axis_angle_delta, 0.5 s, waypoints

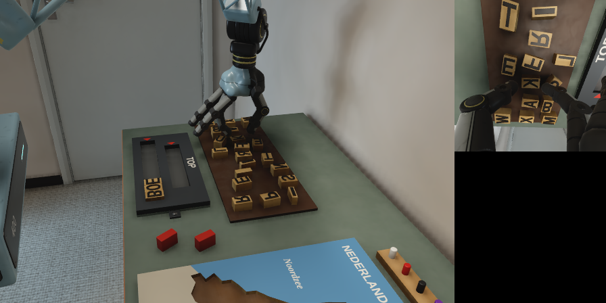R 677 376 55, -4 0 -100, -99 9 4, 43, tips 0 -35 176, 30 124 157, 0 32 178, -30 125 157. Camera 285 -516 536, 32 81 -50, 93 -37 1

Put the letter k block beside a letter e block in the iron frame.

position: -0.1 0.0 -2.3; rotation: 0.43 -0.73 0.54 0.9; gripper: 4.4; thumb: 0.0 -0.1 0.0; index: 0.0 0.0 0.0; middle: 0.0 -0.1 0.0; ring: 0.0 0.0 0.0
